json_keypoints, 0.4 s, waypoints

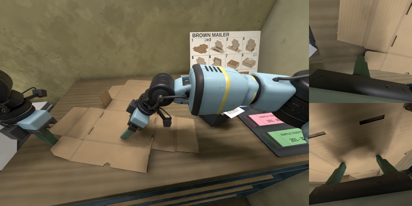R 507 91 18, 9 56 -82, -99 16 0, 90. L 440 330 26, 0 -8 -100, -15 -99 8, 0. Base. Head -1 40. Camera 235 -1 352, 77 -1 -64, -2 -100 0
{"right": {"points": [496.5, 23.4, 116.6, 561.8, 82.4, 18.1, 452.9, 99.9, 18.1]}, "left": {"points": [440.2, 339.8, 145.3, 438.2, 320.3, 26.5, 441.2, 340.0, 24.9]}, "base": [0.0, 0.0, 0.000], "head": [-0.017, 0.695]}

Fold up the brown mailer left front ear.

{"right": {"points": [498.1, 25.5, 102.1, 562.1, 82.7, 1.8, 453.1, 99.9, 2.8]}, "left": {"points": [442.8, 346.9, 166.8, 436.4, 299.8, 56.1, 439.4, 318.7, 49.7]}, "base": [-0.1, -0.1, 0.000], "head": [-0.018, 0.693]}
